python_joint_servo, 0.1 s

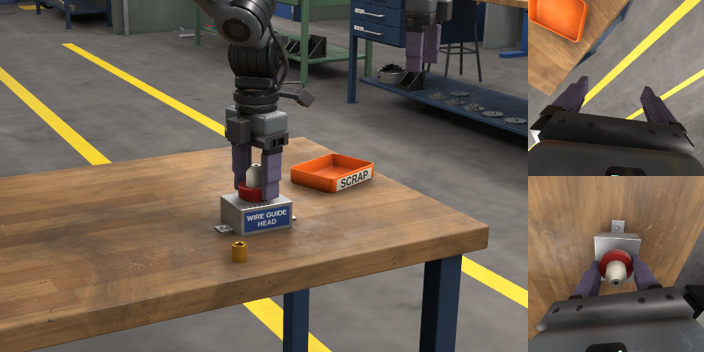R joints 21 48 -65 79 -46 -31 -151, 330 -337 64, 0 0 -100, 93 -36 0, 55. L joints 7 -3 -19 86 -2 -94 21, 453 98 202, 0 0 -100, 0 100 0, 94. Torso joints 786. Base. Camera 922 -1458 491, -44 85 -31, 89 46 0
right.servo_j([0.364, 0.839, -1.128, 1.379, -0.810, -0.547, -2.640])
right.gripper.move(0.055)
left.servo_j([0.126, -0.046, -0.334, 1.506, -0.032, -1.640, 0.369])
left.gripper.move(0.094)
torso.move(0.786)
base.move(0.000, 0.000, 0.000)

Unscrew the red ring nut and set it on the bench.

right.servo_j([0.364, 0.840, -1.128, 1.377, -0.810, -0.545, -2.641])
right.gripper.move(0.070)
